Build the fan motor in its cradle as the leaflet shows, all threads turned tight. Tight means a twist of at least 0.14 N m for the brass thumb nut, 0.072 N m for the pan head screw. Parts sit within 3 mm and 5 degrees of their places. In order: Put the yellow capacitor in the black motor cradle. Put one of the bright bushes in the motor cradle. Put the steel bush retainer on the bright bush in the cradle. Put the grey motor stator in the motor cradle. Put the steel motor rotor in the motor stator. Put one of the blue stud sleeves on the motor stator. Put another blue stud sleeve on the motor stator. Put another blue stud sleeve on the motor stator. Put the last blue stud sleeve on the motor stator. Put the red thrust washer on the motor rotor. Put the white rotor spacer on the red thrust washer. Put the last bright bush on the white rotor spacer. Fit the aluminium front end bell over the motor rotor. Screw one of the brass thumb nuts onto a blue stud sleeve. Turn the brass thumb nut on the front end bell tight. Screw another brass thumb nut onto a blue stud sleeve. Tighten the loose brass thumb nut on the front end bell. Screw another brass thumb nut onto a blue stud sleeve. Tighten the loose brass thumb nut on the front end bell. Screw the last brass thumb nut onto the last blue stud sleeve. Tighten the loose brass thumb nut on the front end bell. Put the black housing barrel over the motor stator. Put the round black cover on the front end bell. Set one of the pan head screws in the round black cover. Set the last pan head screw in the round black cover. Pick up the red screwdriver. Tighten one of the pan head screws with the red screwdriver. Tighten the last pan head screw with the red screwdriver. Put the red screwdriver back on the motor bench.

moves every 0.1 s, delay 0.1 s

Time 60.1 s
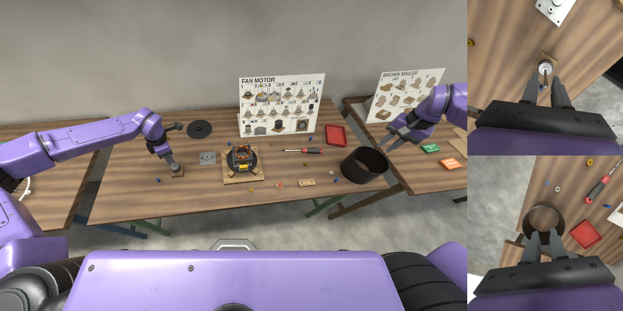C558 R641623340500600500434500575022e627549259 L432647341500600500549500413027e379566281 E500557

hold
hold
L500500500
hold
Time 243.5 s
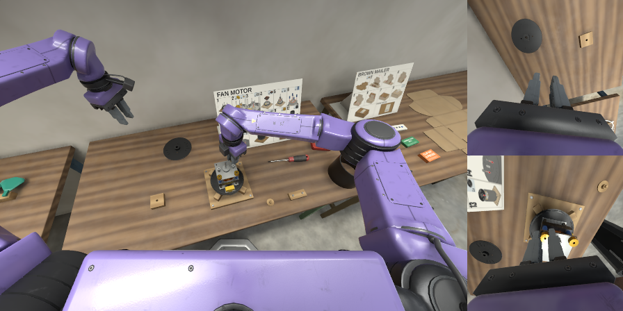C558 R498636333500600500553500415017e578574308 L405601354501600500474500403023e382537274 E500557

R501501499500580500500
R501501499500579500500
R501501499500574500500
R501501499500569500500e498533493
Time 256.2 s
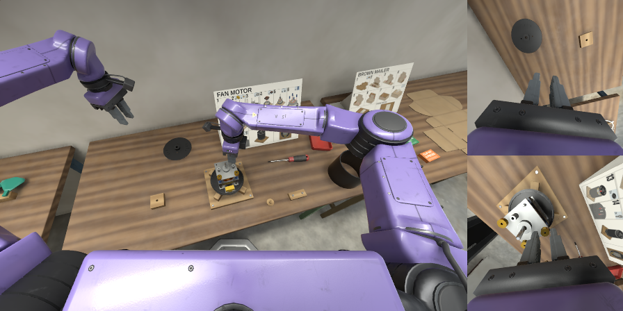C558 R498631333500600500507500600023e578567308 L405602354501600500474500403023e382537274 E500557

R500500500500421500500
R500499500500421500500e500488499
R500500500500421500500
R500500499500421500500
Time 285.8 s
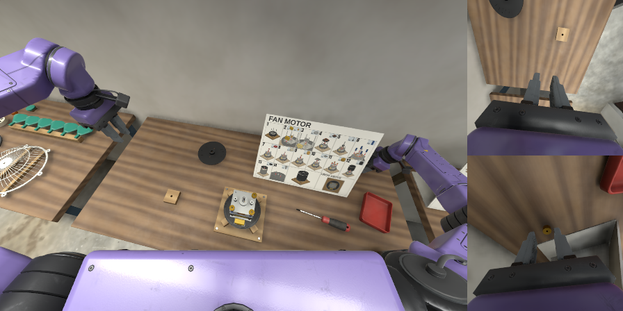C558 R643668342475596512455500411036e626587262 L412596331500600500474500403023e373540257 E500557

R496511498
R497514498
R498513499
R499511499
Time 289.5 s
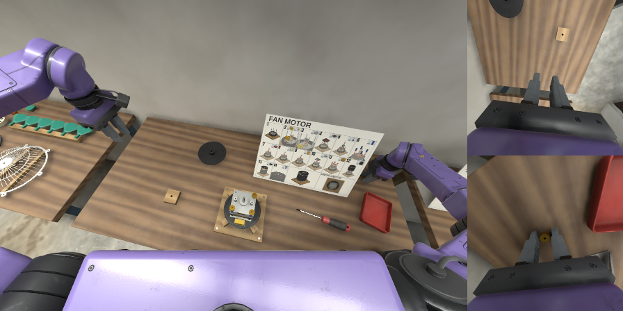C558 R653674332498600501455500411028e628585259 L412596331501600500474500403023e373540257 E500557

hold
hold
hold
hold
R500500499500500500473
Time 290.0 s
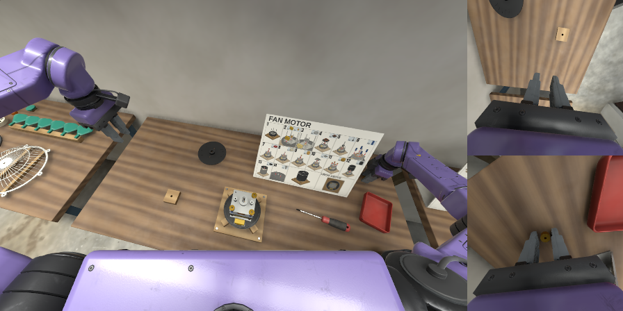C558 R653674332500600500455500411028e627585260 L412596331500600500474500403023e373540257 E500557

hold
hold
R500500500
R500492499
R499478498500498500500
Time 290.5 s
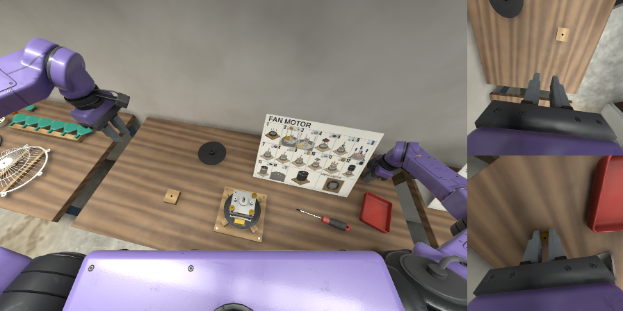C558 R653674332500600500455500411018e627585260 L412596331500600500474500403023e373540257 E500557

R497463491500492500500
R493454479500481500500
R489450464500470500500
R485451451500459501500
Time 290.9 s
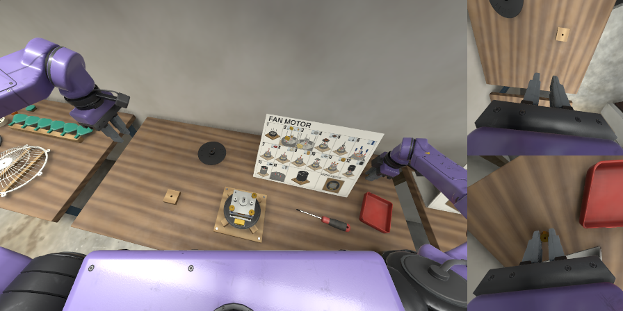C558 R652666330500600500461500408018e630580255 L412596331500600500474500403023e373540257 E500557

R481452444499451501500e506450441
R475453442499445501500e500446440
R467453445499441501500
R458454452499438501500
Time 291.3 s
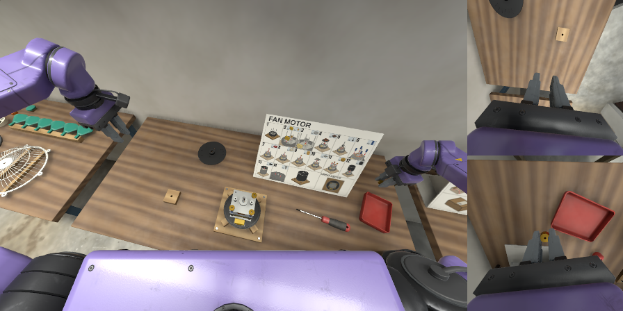C558 R648651315500600501506501400018e633566238 L412596331500600500474500403023e373540257 E500557

R448456462499436501500
R440459472499435501500
R433462482499435501500e490476477
R429465488499436501500e492482487
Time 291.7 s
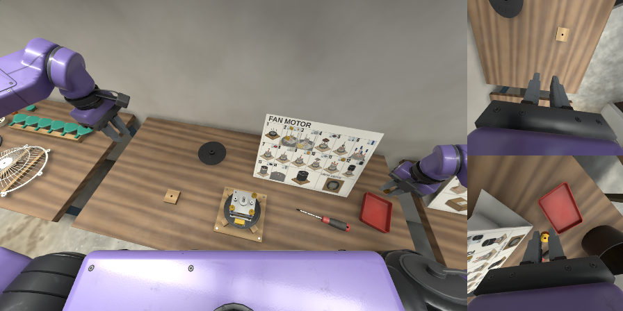C558 R634638302500600501566500425018e630553223 L412596331500600500474500403023e373540257 E500557

R427467493499437501500e495487495
R426470496499437501500e499494502
R425472499499437501500
R423476502499437501500e510519522
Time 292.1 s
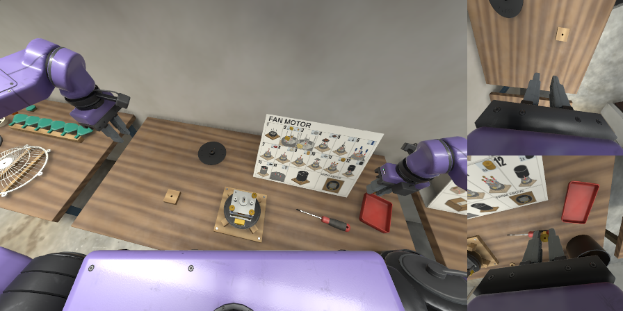C558 R612627299500600500598500481018e628548220 L412597331500600500474500403023e373540257 E500557

R422480506500437501500e515538533
R422483510500438501500e516551550
R422487513500439501500e512555565
R422490516500440501500e504553580
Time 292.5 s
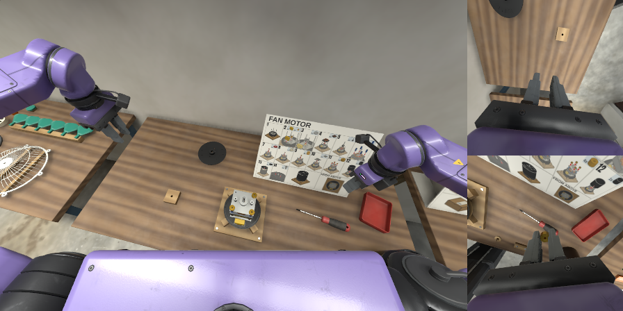C558 R589621300500600500589500546018e631557228 L412597331500600500474500403023e373541257 E500557

R422494518500440501500e493547589
R422495519500441501500e480544593
R422496520500441501500e471534592
R421497520501441500500e459525591
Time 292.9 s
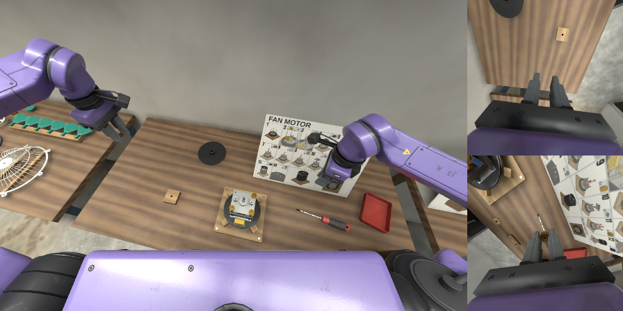C558 R565618305500600499544501590018e631572253 L412597331500600500474500403023e373541257 E500557

R421497520501441501500
R421497520501441501500
R421497520500441501500
R422498520500441501500
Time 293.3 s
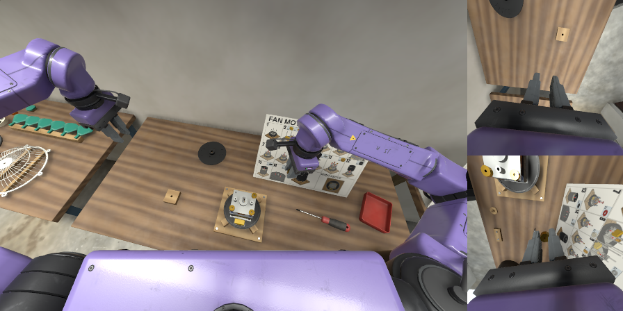C558 R542617311500600499484501599018e618579280 L412597331500600500474500403023e373540257 E500557

R422498520500441501500e435490555
R422498520501441501500e433490547
R422497520501441501500
R422497520500441501500
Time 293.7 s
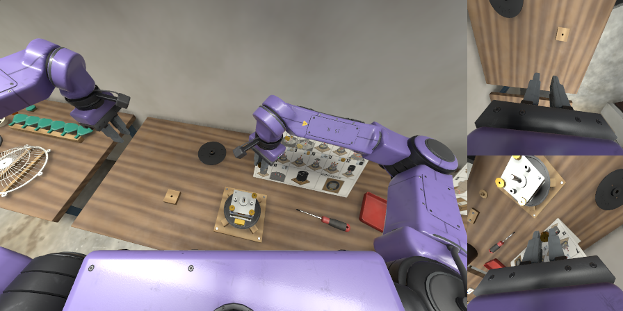C558 R518617317501600499429501571018e599576299 L412597331500600500474500403023e373540257 E500557

R422497520500441501500
R421498520500441502500
R427498519500445502500e429484513
R437498516500453502500e439489507
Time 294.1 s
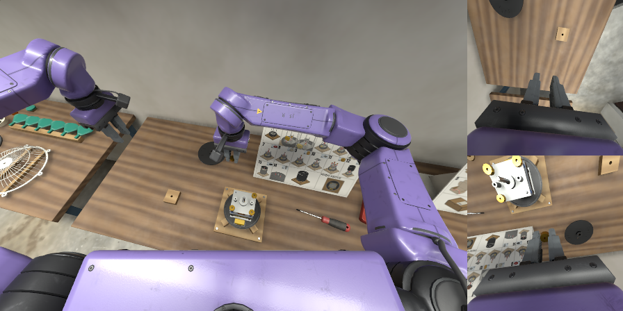C558 R495616324501600499401502516018e576570308 L412597331500600500474500403023e373540257 E500557

R454498512500465502500
R472499507500479502500
hold
hold
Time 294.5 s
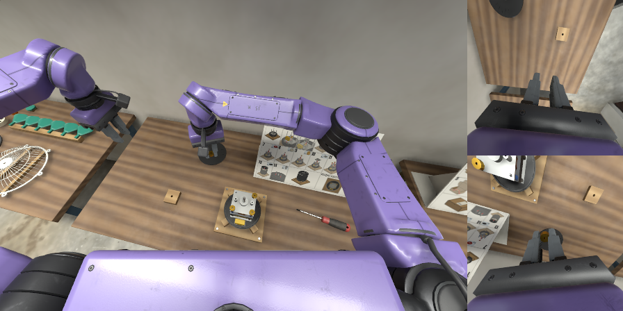C558 R479615328501600500404501473018e560566310 L412597331501600500474500403023e373541257 E500557

hold
hold
R500500500500500500500
B500500498
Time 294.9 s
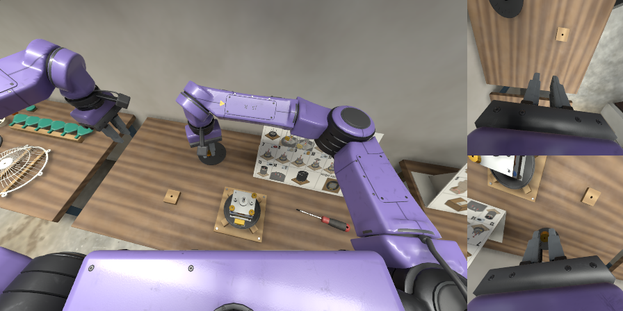C558 R477616328500600500405500470018e559567310 L412597331500600500474500403023e373541257 E500557

B500500493
B500500484
B500500474
R502500501 B500500464
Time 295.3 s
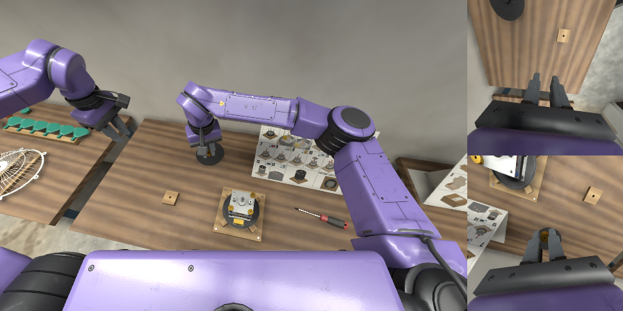C558 R477616328500600500405500470018e559567311 L412597331501600500474500403023e373541256 E500557

L502500501 B500500456
B500500449
B500500443
R501499500 B500500436
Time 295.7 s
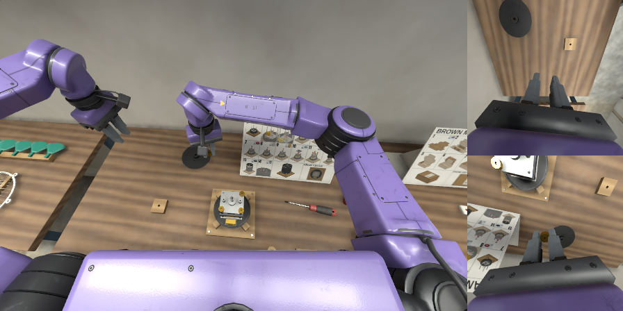C558 R477616328500600500405500470018e557567311 L412597331501600500474500403023e372541254 E500557

L501499500 B500500430
L502499500 B500500425
B500500421
B500500418
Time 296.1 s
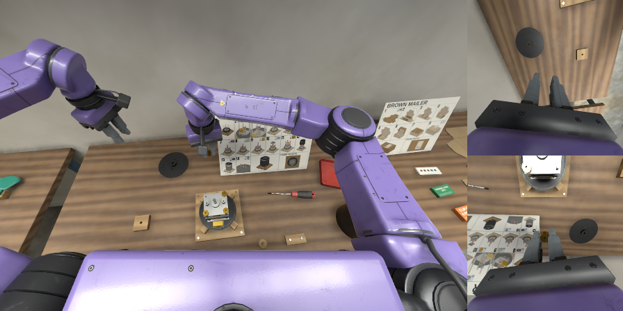C558 R478615328500600500405500470018e557566312 L413597331501600500474500403023e372540254 E500557

L501500500 B500500415
R501500499 B500500413
B500500413
B500500413
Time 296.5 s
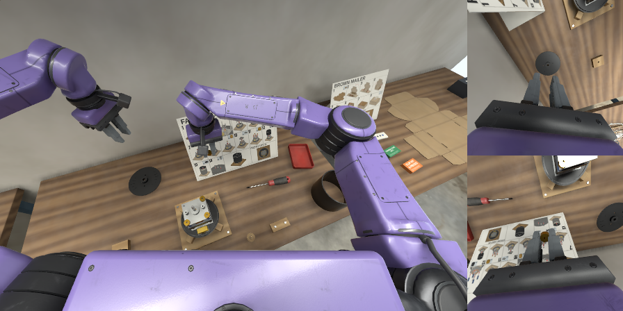C558 R478615328500600500405500470018e557566312 L413597331501600500474500403023e372540253 E500557

B500500415
B500500417
B500500420
B500500424
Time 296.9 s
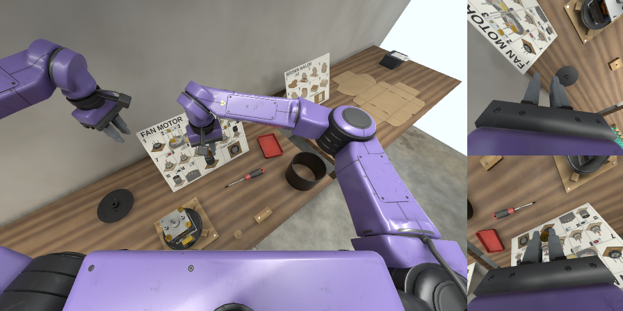C558 R478616328500600500405500470018e557566312 L413597331500600500474500403023e372540254 E500557

B500500429
B500500435
B500500442
L499499499 B500500449
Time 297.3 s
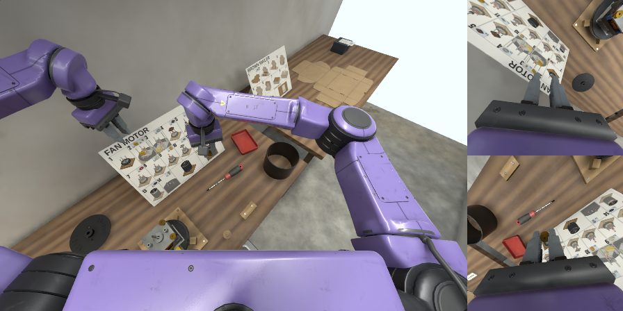C558 R478616328500600500405500470018e557566311 L413597331500600500474500403023e372540255 E500557

B500500457
R499500500 B500500465
L499500499 B500500473
R498500500 B500500482
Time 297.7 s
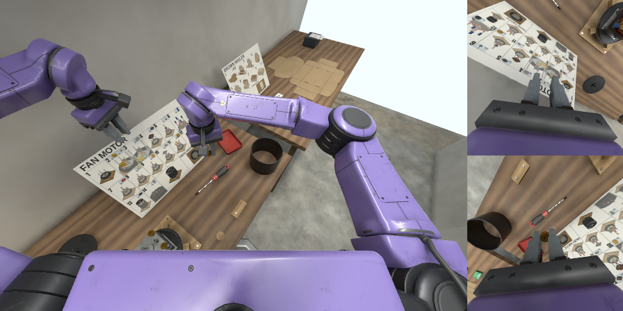C558 R477616328500600500405500470018e558567311 L412597331500600500474500403023e372540256 E500557

R498499499 L499500499 B500500491
L499500499 B499500502
B495500514
B490500528
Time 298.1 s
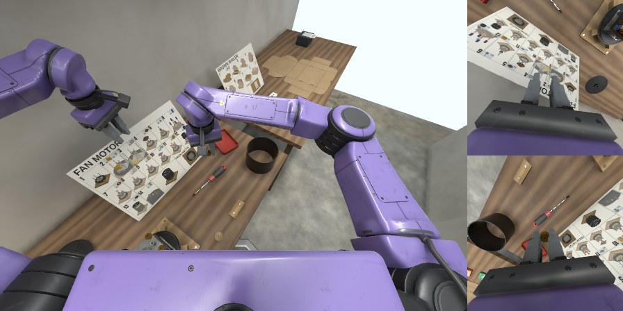C558 R477616328500600500405500470018e559566310 L412597331500600500474500403023e373540257 E500557

R499499498 L498500497 B485499541
R498499497 B481499552
L498499496 B477499561
B473498568
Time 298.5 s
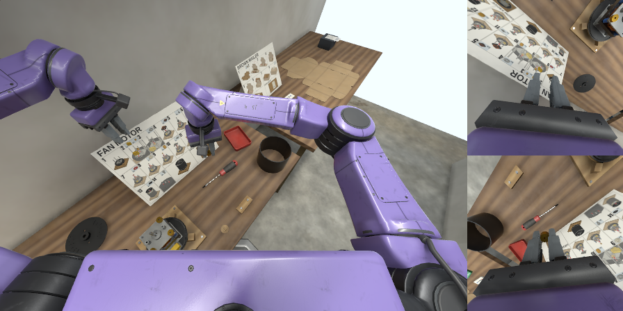C558 R477616328500600500405500470018e561566310 L412597331500600500474500403023e373541260 E500557

R500500499 L500499498 B471498575
B470498579
R500499498 B470498580
R500499499500499500500 B469498581
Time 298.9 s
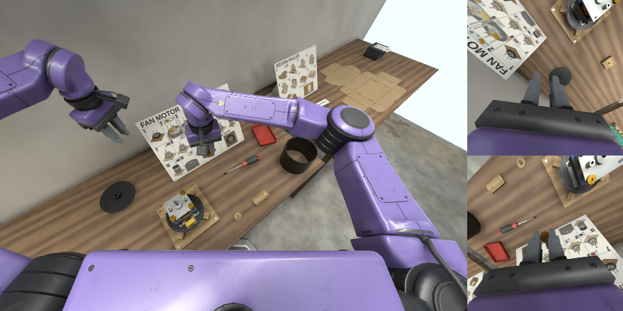C558 R477616328500600500405500470018e562566310 L412597331501600500474500403023e374541262 E500557

B470498579
B472498574
B474498568
B477498558
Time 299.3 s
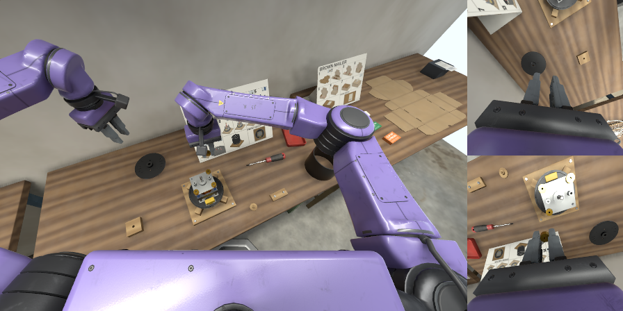C558 R477615328500600500405500469018e561566310 L412597331501600500474500403023e374541261 E500557

R502501501 B481499548
L502500502 B486499536
R503501502 B491499524
B496499512
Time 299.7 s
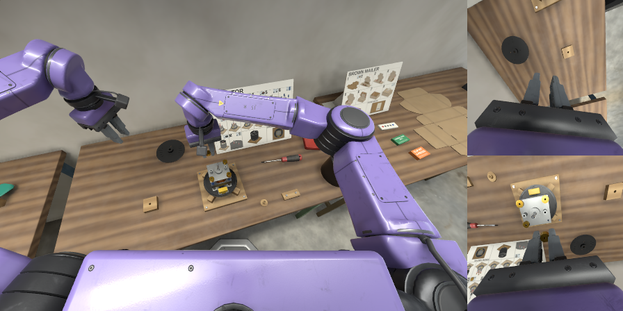C558 R477615328500600500405500469018e560566311 L412597331501600500474501403023e373541259 E500557

R503500502500501500500 L502500503
R502500502
hold
hold
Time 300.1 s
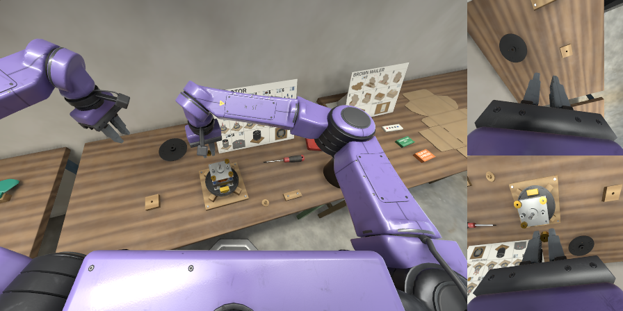C558 R477616328500600500405500470018e559566310 L412597331500600500474500403023e372541256 E500557

hold
R499506499500494500500 B500500500
R499512499500487500500
R499518499500482500500
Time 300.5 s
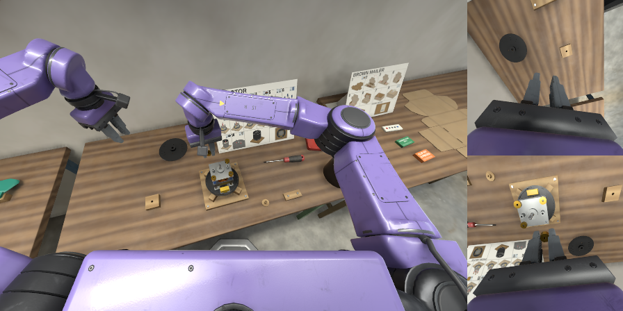C558 R477616328500600500405500468018e559566310 L412597331501600500474500403023e373541257 E500557

R499521499500479500500
R498525498500479501500
R498529498500479501500
R498531499500484501500
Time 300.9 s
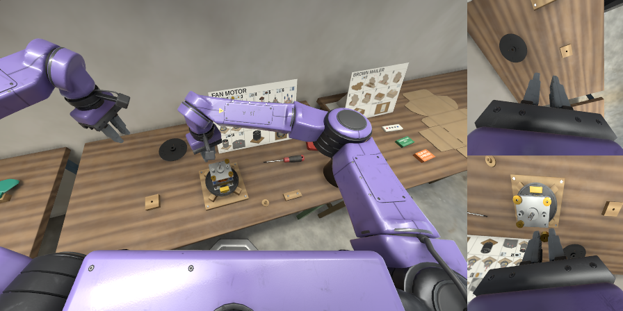C558 R477623328500600500414500449018e559568310 L412597331501600500474500403023e373541257 E500557

R499530500500489500500
R500522500
R500512499500497500500
hold
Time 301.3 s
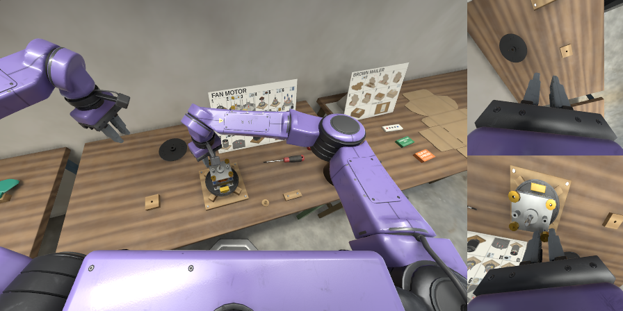C558 R476631328500600500421500439018e558572310 L412597331501600500474500403023e373541257 E500557

hold
hold
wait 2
R501502501
R501504502
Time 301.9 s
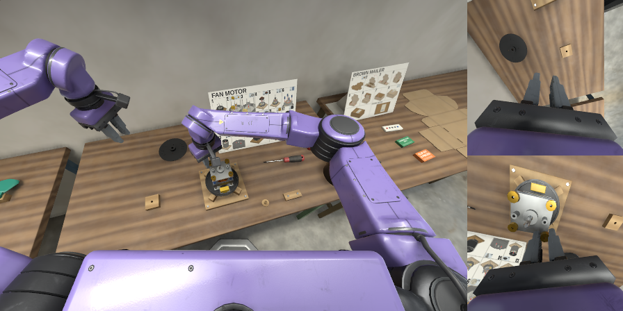C558 R476632327500600500422500438018e558573310 L412597331501600500474500403023e373541257 E500557

R501506502
R501507502
R500507501
R500507500
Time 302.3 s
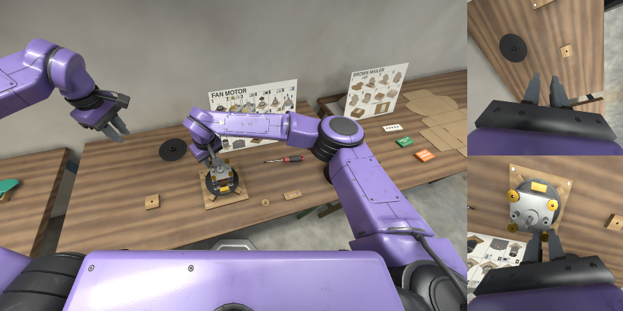C558 R476634328500600500422500438018e558573310 L412597331501600500474500403023e373541257 E500557

R500506500
R500506500
hold
hold
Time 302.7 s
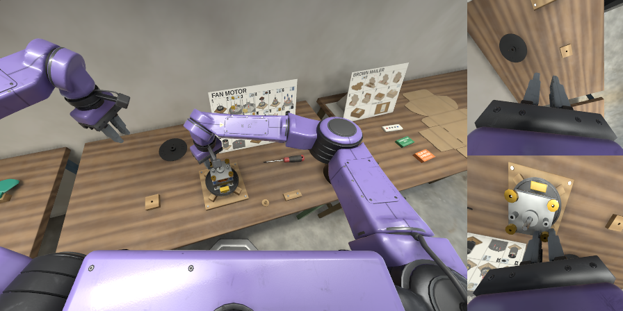C558 R476636328500600500422500438017e558574310 L412597331501600500474500403023e373541257 E500557

hold
hold
R501501499
R501503500500504500500
R501503500500524499500e499510499
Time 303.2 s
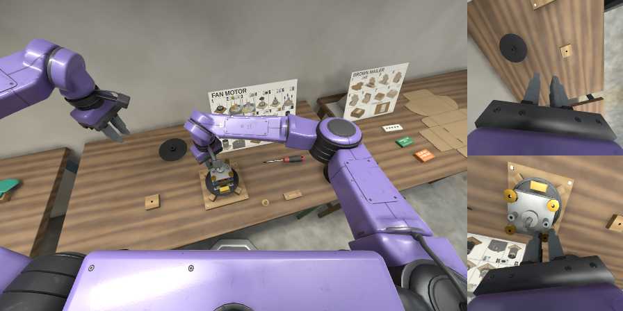C558 R476636328500600500422500438017e558575310 L412597331501600500474500403023e373541257 E500557

R501503500500548499500
R501503500500567499500
R501503500500577500500
R501503500500581500500e500524496
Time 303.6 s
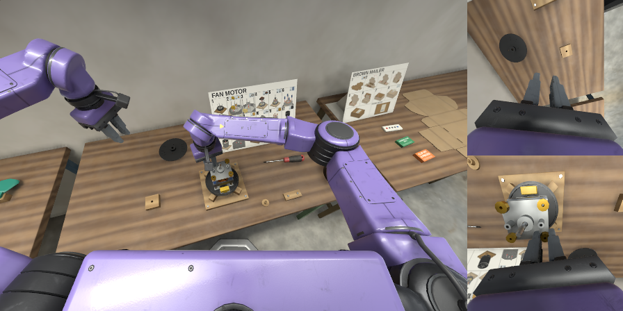C558 R476636328500600500405500470017e558578310 L412597331501600500474500403023e373541257 E500557

R501503500500583500500
R501503500500584500500
R501503500500584500500
R501503500500584499500e496523494
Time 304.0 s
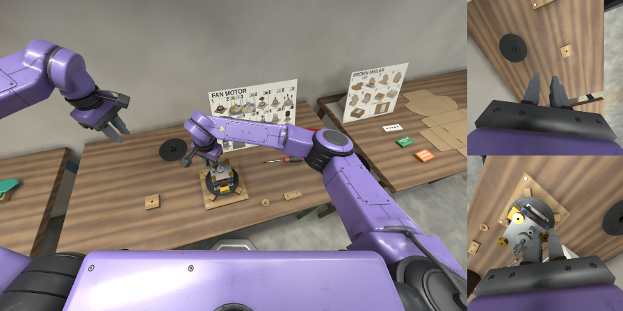C558 R476636328500600500414500552017e558584309 L412597331501600500474500403023e373541257 E500557

R501503500500583499500
R501503500500583500500
R501503500500583500500e496526491
R501503500500584500500
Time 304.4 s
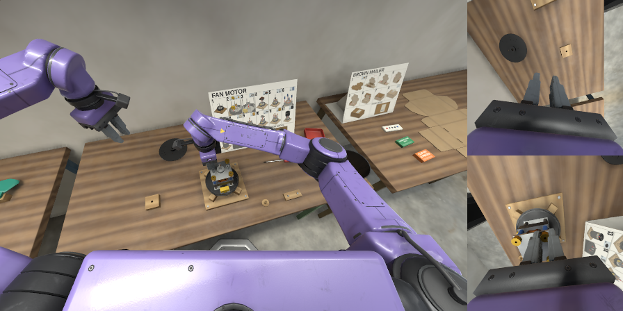C558 R476636328500600500484500599017e557590307 L412597331501600500474500403023e373541257 E500557

R501503500500584500500
R501503500500584500500
R501503500500584500500e492525488
R501503500500584500500
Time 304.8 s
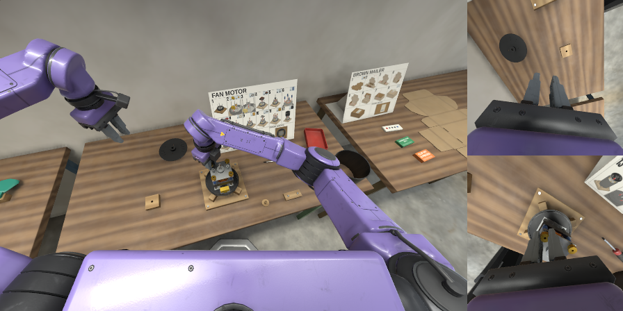C558 R476636328500600500565500576017e556597305 L412597331501600500474500403023e373541257 E500557

R501503500500584500500
R501503500499584500500
R501503500499583500500
R501503500499583500500
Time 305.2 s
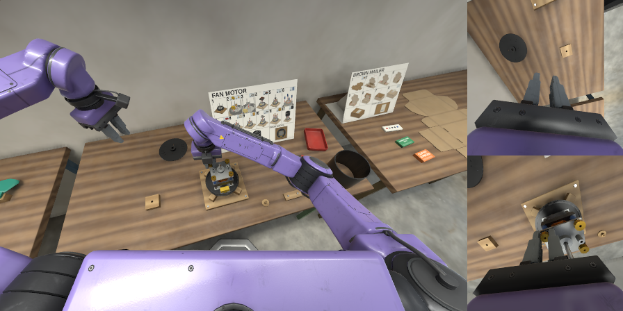C558 R476636328500600501600500499017e553604301 L412597331501600500474500403023e373541257 E500557

R501503500499583499500
R501503500500584499500e494510493
R501503500500584499500e498504497
R502503500500584499500e500502498
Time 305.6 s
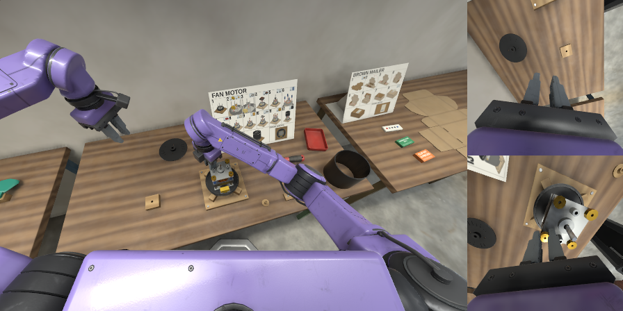C558 R476636328500600500564500423017e550608298 L412597331501600500474500403023e373541257 E500557

R502503500500583499500e500502499
R502503500500583499500e501501499
R502503500500584499500
R502503499500584499500
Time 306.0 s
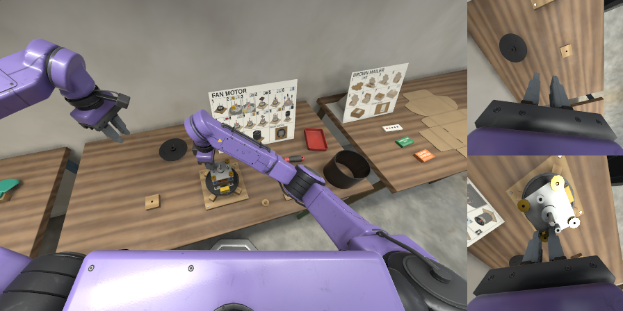C558 R476636328500600501483501402017e550609298 L412597331501600500474500403023e373541257 E500557

R502503499499584499500
R502503499499583500500
R501503499499579500500
R501503499500560500500
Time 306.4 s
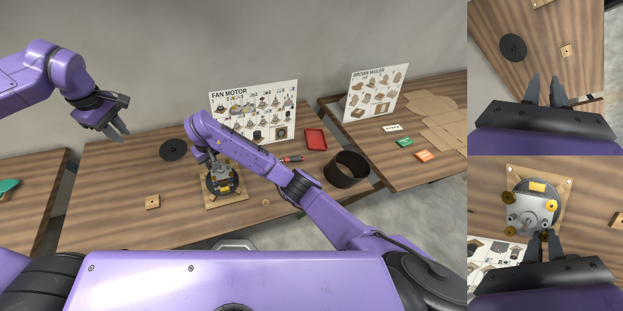C558 R477636328500600501413501450017e548612295 L412597331501600500474500403023e373541257 E500557

hold
hold
hold
hold
